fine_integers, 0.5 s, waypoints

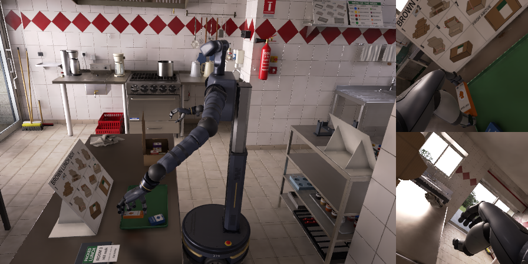R 365 -304 1002, 66 11 -74, 73 12 67, 35, tips 15 22 124, 21 73 125, 4 72 125, -13 73 122, -28 75 109. L 415 756 950, -1 9 -100, -100 -10 0, 80, tips 15 -1 125, 24 -96 126, 7 -97 125, -10 -43 56, -22 -42 51. Base. Camera 127 1734 1740, 2 -92 -38, -100 -4 3
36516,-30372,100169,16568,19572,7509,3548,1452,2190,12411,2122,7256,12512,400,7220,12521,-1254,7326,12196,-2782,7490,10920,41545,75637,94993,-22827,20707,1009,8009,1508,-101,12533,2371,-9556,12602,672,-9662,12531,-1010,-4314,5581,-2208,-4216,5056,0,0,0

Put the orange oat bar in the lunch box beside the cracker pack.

36530,-30370,100159,16567,19572,7508,3480,1463,2166,12413,2119,7263,12510,403,7198,12456,-1251,7334,12193,-2796,7504,10921,40862,57209,98354,-17113,25538,913,6519,1592,-1772,12587,2264,-8684,12724,652,-8879,12541,-1022,-4336,5569,-2137,-4132,5123,18,1,3
